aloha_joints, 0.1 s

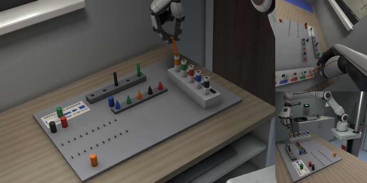R joints -1 37 61 -130 -83 133, 738 102 196, -6 -16 -99, 41 89 -17, 2, tips 21 55 177, 33 80 178, 9 77 178, -14 58 89, -30 56 81. Torso joints 510. Base. Camera -476 557 858, 80 -20 -56, -30 -95 -9
[-0.021, 0.645, 1.073, -2.276, -1.453, 2.326, 0.02, 0.021, 0.055, 0.177, 0.033, 0.080, 0.178, 0.009, 0.077, 0.178, -0.014, 0.058, 0.089, -0.030, 0.056, 0.081, 0.510, 0.000, 0.000, 0.000]

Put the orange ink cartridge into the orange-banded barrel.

[-0.020, 0.646, 1.078, -2.270, -1.445, 2.315, 0.00, 0.021, 0.058, 0.175, 0.033, 0.079, 0.177, 0.009, 0.076, 0.177, -0.014, 0.058, 0.089, -0.030, 0.056, 0.081, 0.510, 0.000, 0.000, 0.000]
